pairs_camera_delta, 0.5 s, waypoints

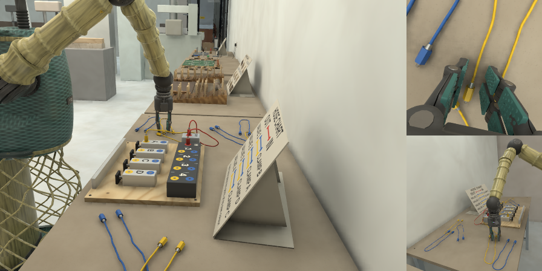R -186 -38 1543, -4 92 38, 98 -3 20, 30. Base. Camera 501, 3 -94 -33

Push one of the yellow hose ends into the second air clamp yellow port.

position x=+0 y=+5 z=+1 rotation rx=+0.2 ry=+0.0 rz=+0.0 | base forward=+0 left=+0 turn_left=+0.0
